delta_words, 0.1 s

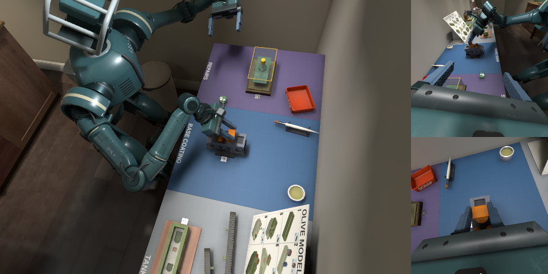R 10 911 534, 66 74 -13, -20 1 -98, 34. L 0 802 945, -13 34 -93, -92 32 24, 110. Base. Camera 1849, -8 87 49, 100 9 0

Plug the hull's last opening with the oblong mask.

R right 10 down 4 away 1 cw 2 close 4 L right 0 B500500500
